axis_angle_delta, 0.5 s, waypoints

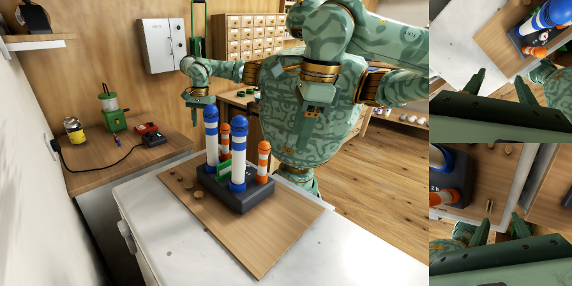R 394 -281 161, 8 3 -100, 34 -94 0, 48. L 516 158 301, 4 -8 -100, -87 -49 1, 64. Camera 940 298 516, -64 -59 -49, -67 74 -4

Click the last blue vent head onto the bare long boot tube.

done
